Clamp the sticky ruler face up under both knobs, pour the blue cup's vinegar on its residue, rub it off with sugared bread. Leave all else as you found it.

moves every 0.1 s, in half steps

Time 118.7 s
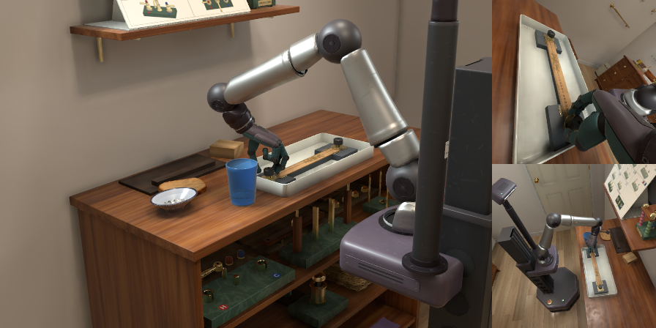C520 R509647650500600500599500512031t515526623i523567624m507575625r490541559l478541553e550555606

R506498494500492500500t500498501r500500502l500500503
R508498486500486500500r500500502l500500503
R509500480500480500500m500499500r500500502
R509500480499478502500t500505500i500496500m500495500r500499504l501499502
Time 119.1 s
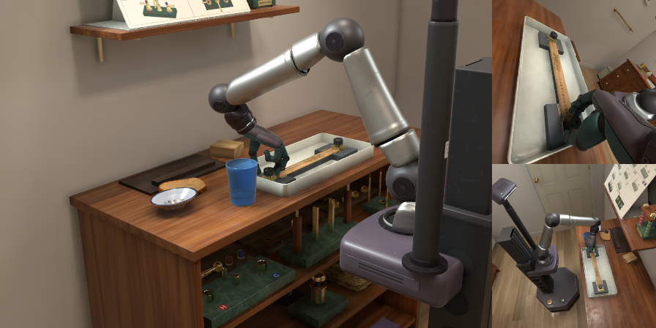C520 R509647648500600500598500518034t515523624i524571625m506572625r490541563l478539558e551554604

R506500485500484500500
Ri500495500m500495500
Rt500504500i500495500m500495500
Rt500504500i499500500m500495500
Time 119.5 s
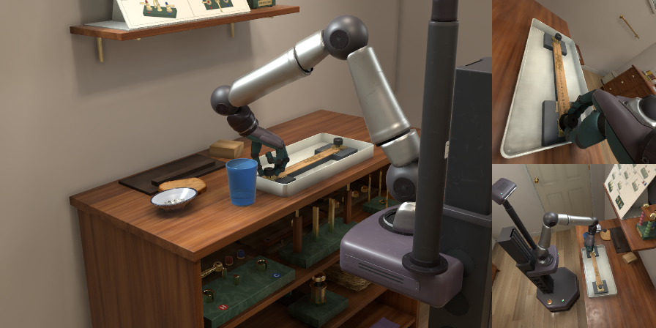C520 R510647646501600500597499525025t515527624i524568626m506566625r490540566l479539559e552553602

Rt500506499i499496499m500497499r500501499
Rt501514495i498492497m500495497r500500497l500500498
Rt501515495i499491498m500494497l501500497
Rt501513496r500500497
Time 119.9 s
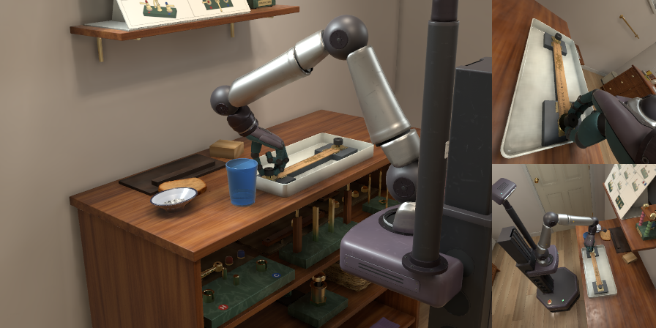C520 R510647646501600500597499525021t515530624i524567625m506565625r491540564l479539558e552553602

Rt501514496i499490498m500493498r500500497l501501497
R503498499499504502500
R503498499499528502500r500500497l500500498
R502498501499554502500r500500497l500500498
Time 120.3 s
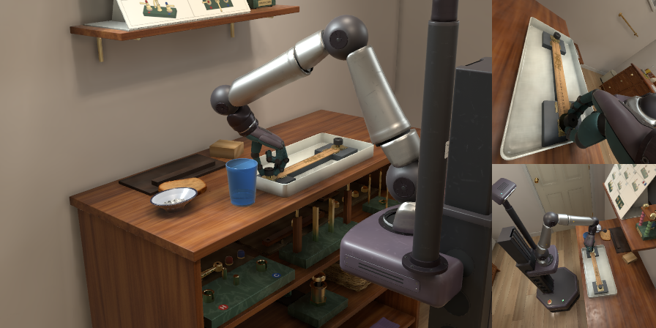C520 R510647646500600500598500520021t515530624i524566626m506564625r491540561l479540555e552553603

R502498501500574500500
R503498499500578500500t504516495r499501497l500501498
R503498499500558500500t506517495i498491497m499492497l500501498
Rt509519494i498491497m499491496
